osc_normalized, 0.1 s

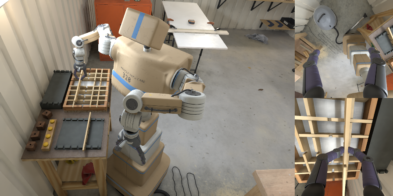R 36 -582 114, 9 -4 -100, 64 -76 9, 2, tips 0 -4 144, 0 14 145. L 403 211 335, 0 0 -100, 0 -100 0, 126, tips 0 75 146, 0 -74 147. Base. Camera 779 495 1137, -62 -37 -69, -58 81 8

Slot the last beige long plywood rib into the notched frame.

[-0.045, 0.075, -0.012, 0.016, 0.014, -0.004, 1.00, 0.000, 0.000, 0.000, 0.000, 0.000, 0.000, 0.000, 0.002, -0.001, 0.000, 0.000, 0.000, -1.00, 0.000, 0.000, 0.000, 0.000, 0.000, 0.000, 0.000, 0.000, 0.000]
